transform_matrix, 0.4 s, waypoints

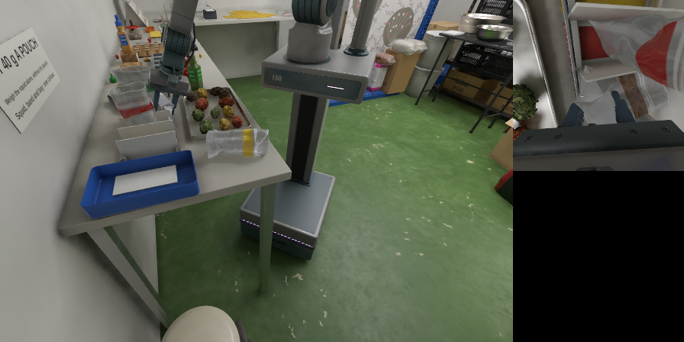R 418 -368 878, 18 -35 -92, 69 -61 38, 41. Base. Camera 938 211 1236, -68 -31 -66, -42 91 0
matrix: 0.696 0.694 0.185 0.418 0.706 -0.613 -0.354 -0.368 -0.133 0.377 -0.917 0.878; gripper: 0.041
base: 0.000 0.000 0.000

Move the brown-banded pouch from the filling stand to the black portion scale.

matrix: 0.696 0.695 0.184 0.408 0.706 -0.613 -0.355 -0.358 -0.134 0.376 -0.917 0.884; gripper: 0.040
